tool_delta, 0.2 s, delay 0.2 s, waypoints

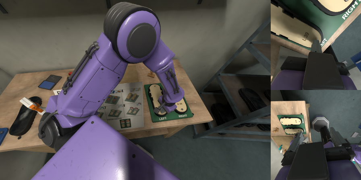R 422 200 89, 0 100 0, 30 0 -95, 94. L 172 590 250, 0 100 0, 47 -1 -88, 0. Base. Head 34 55. Camera 649, 0 82 57, 100 0 0

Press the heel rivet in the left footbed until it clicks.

R500500500 L500500514500500500501 B500500499 E500500
